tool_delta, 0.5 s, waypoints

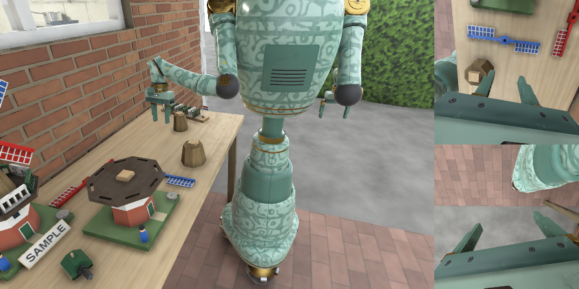R 581 515 1138, 0 100 -1, -100 0 5, 110. L -238 438 939, -4 99 -14, -92 1 39, 49. Base. Camera 1402, 0 51 86, 100 1 0

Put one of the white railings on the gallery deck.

R500500500 L305544505500493508492
